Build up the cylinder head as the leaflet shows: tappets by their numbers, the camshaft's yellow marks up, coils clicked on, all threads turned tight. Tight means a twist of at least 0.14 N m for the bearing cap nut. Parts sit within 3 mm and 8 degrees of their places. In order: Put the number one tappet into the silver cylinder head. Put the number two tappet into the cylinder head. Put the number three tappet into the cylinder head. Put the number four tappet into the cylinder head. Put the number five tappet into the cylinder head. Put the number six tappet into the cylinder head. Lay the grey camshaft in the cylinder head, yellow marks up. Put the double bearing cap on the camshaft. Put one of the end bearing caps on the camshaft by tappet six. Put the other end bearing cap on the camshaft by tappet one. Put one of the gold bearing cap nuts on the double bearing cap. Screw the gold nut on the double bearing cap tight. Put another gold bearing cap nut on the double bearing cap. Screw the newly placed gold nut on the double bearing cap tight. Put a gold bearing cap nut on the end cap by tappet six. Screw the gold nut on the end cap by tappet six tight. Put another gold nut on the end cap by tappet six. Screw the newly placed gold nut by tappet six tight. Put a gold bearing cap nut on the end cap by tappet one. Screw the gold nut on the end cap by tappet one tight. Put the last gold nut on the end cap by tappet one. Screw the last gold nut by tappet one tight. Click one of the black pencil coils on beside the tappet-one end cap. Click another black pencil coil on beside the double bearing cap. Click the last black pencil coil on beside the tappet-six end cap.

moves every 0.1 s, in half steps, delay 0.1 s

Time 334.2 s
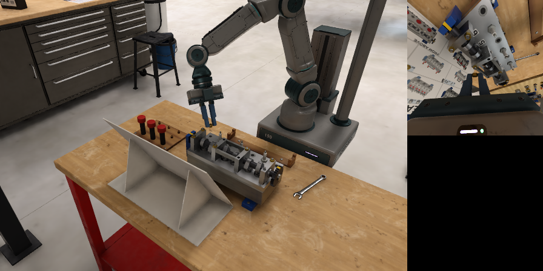C536 R508642457523585452592497539014e568555517

R581478426491438492500
R583478428491438492500
R584478429491438492500
R581482429489438491500
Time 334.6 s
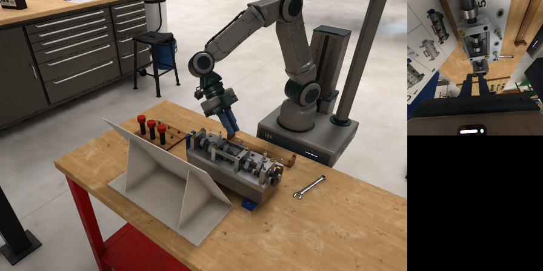C536 R526637441548580464563497577014e564558510

R578500432491440492500e476528442
R572522437491444492500
R554548453493458495500
R533566471496474495500
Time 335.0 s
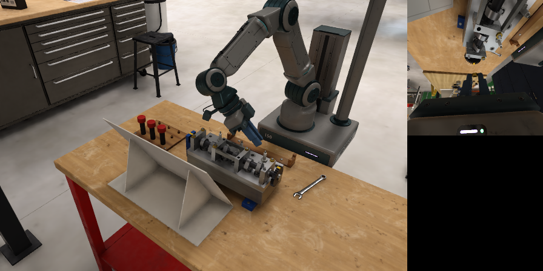C536 R541636428563576482528500596014e559564499

R518564487497486497500
R508550493
R502526499
hold
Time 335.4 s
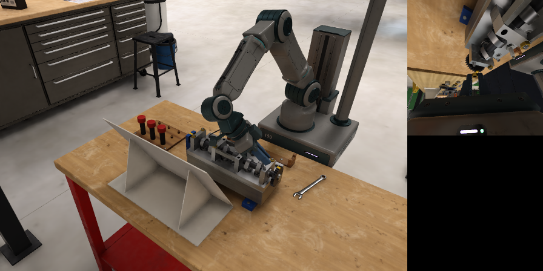C536 R548649422568573492510503600014e554569492

hold
hold
hold
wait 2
R500508500
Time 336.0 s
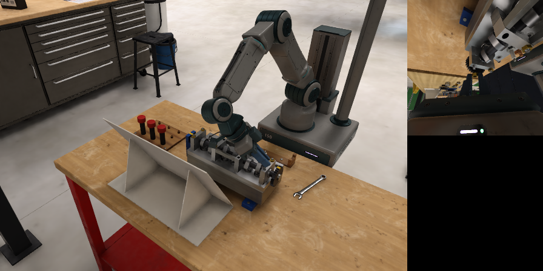C536 R548650422567573491510503599014e554570492

R500516500
R500518500
R500516500
R500514500
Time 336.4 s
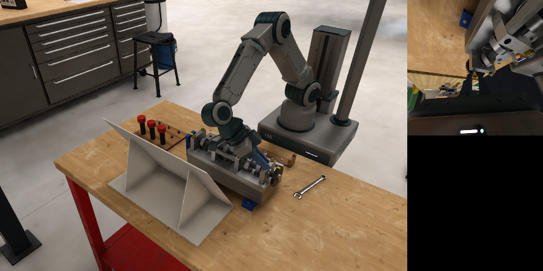C536 R548653422567573491510503599014e553570491

R500512500
R501508502500498500500
hold
hold
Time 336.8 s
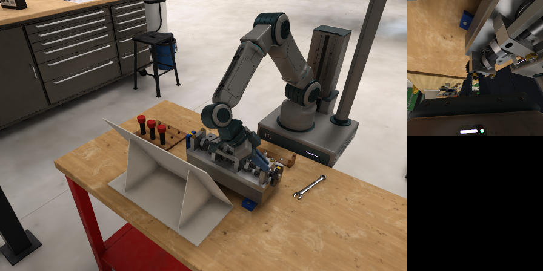C536 R548655422568573491509503600014e553571491

R501506502500508500500
R500504500500518500500
R500504500501524502500
R500504500501524502500
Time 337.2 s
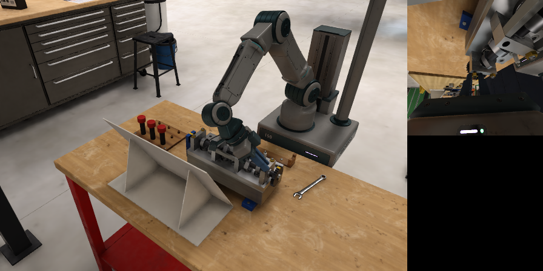C536 R548655422567573487516503599014e553570492

R500504500500518500500
R500504500500512500510
R501504502501506502509
hold
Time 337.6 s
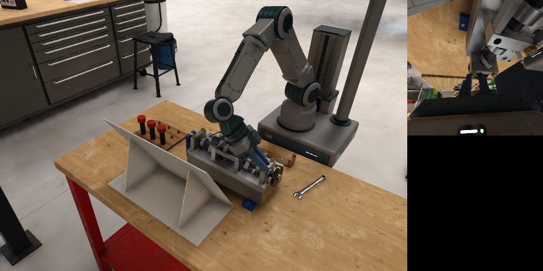C536 R548655422564573477530503595024e555567495

hold
hold
hold
R500498500501496504500
R500498500502494509500
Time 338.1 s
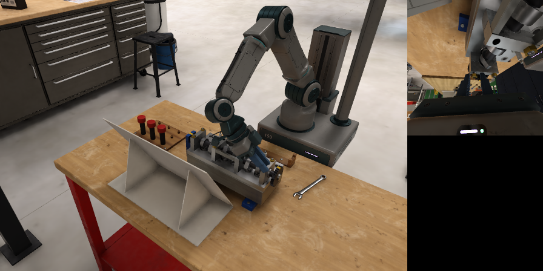C536 R548655422564574478530503595023e556567495

R500500500503490513500
R498502501506488516500
R497502500506488519500
R498500501503488519500
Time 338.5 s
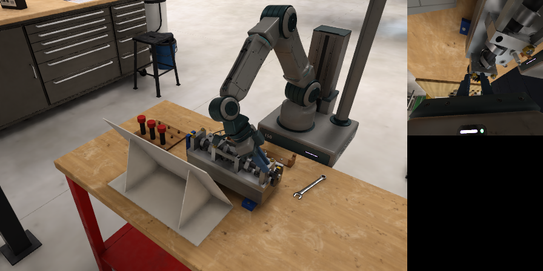C536 R548655422557581485522502598023e558566494

R498500501503488519500
R498502501505488517500
R500502500503488519500
R500500500503488519500
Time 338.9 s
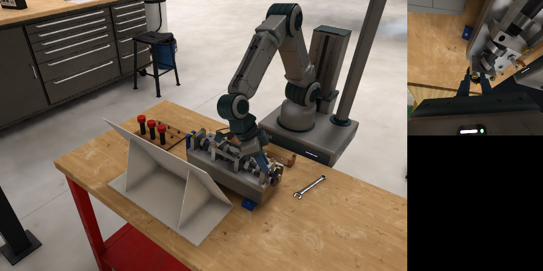C536 R548656422546588492513502599023e562565493

R498500501503488519500
R498502501503488519500
R498502501500486518500
R498498501500486518500
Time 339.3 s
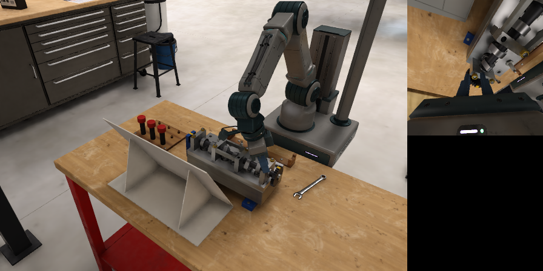C536 R547656422534594498503501600023e566563492

R497500500500488518500
R497500500500488518500
R498500501499488520500
R498500501499488520500
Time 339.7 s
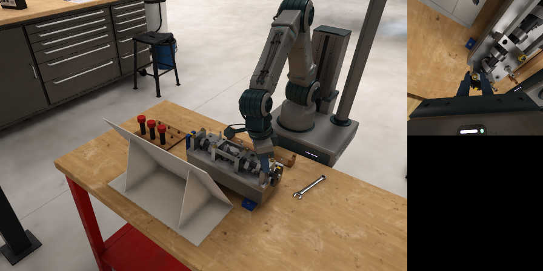C536 R547656422521598500493501600023e570561493

R497500500499488520500
R497498500499488520500
R498498501497488518500
R500498500498488515500
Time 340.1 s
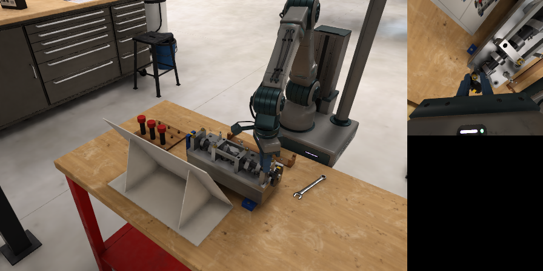C536 R546656423506600500484501599023e575559494

R499498498499492511500
R500500500
R500502500500500500500
R498500501500500500477
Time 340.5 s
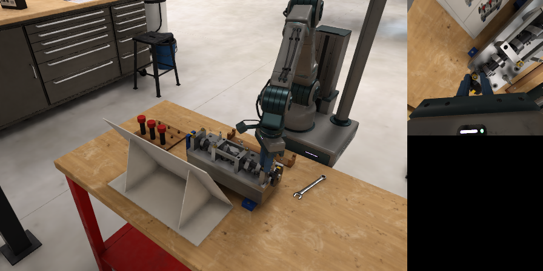C536 R546656422499600499480501598023e578558495

R498500501500500500500
hold
hold
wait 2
R501500502500530500500
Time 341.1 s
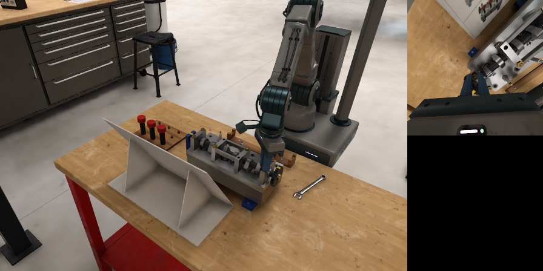C536 R546656422500600499480501598012e577558495

R501500502500562500500
R501500502500588500500
R500498503500608500500
R500498503499616498500
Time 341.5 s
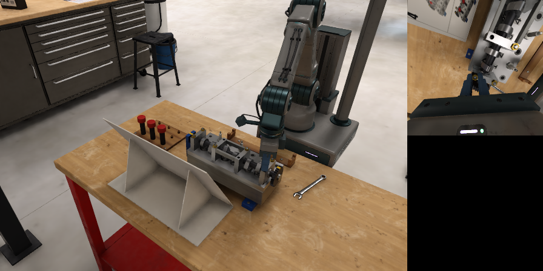C536 R546656422499600499530501595012e579558494

R500498503499618498500
R500498503500618500500
R500498503500618500500e521500487
R500498503500618500500
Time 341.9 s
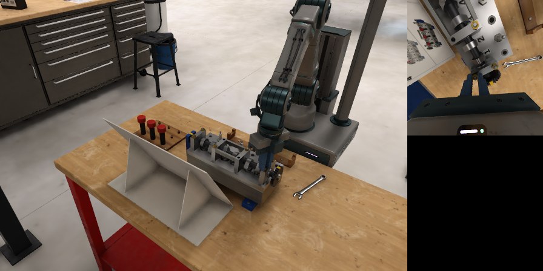C536 R546656422500600499593501538012e582558493

R500498503500616500500
R500498503500616500500
R500498503500618500500
R500498503499618498500
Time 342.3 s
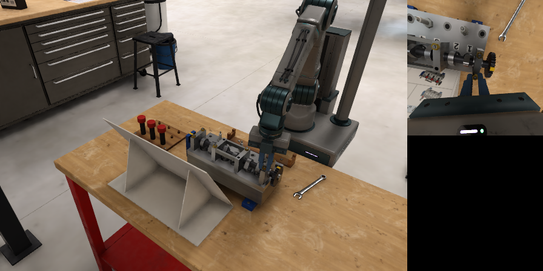C536 R546656422499600499588500453012e586558491

R500498503499618498500
R500498503500618500500
R500498503500618500500
R500498503500618500500
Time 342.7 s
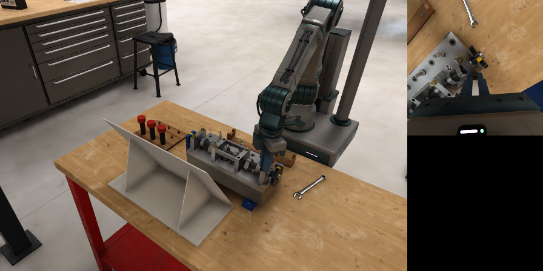C536 R546656422500600499520499402012e590558489

R500498503499618498500
R500498503499618498500e525506486
R500498503500618500500
R500496503500616500500
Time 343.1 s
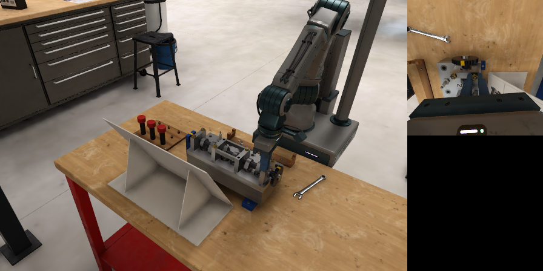C536 R546656422500600499437499422012e594559486

R500496503500616500500
R500496503500618500500
R498496501500612500500
R498496501500584500500
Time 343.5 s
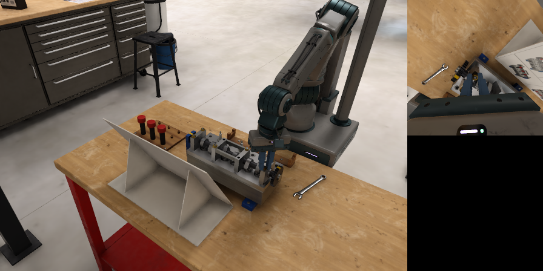C536 R546656422500600499400500498012e599560483

R498496501500550500511
R498496501500524500500
hold
hold
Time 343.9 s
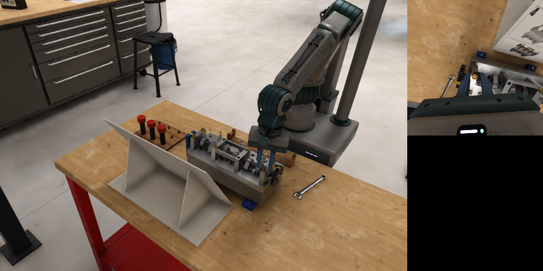C536 R546656423500600499405500531023e602561481

hold
hold
R501500502500458500500
R501500502500416500500
R498500501500394500500
